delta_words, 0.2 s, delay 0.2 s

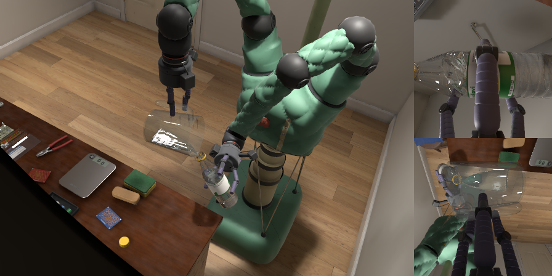R -30 634 718, 4 100 -3, -99 3 -13, 32. L 111 872 643, -27 -8 -96, 7 99 -10, 82. Camera 1034, 6 72 69, 100 -8 0

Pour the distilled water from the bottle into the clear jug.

R right 4 up 3 near 2 tipaway 1 tipleft 1 close 32 L up 1 tipaway 0 close 9
